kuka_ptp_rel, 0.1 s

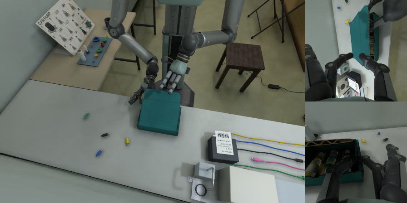R joints 19 24 -91 83 73 -28 125, 529 -102 80, 97 -1 -25, -1 -100 0, 0, tips 0 -9 144, 23 79 145, 0 7 146, -23 84 143. L joints -3 14 -40 126 23 -73 7, 484 31 209, 63 -25 -73, -73 14 -67, 13, tips 0 16 145, 23 -103 129, 0 -15 146, -23 -101 131. Torso joints 886. Base. Camera 939 74 837, -49 -15 -86, -22 97 -4

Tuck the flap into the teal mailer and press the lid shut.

L: PTP_REL {A1 0.89, A2 -2.40, A3 1.80, A4 -1.65, A5 -2.95, A6 -1.97, A7 -2.35}
L: GRIP(13.1)
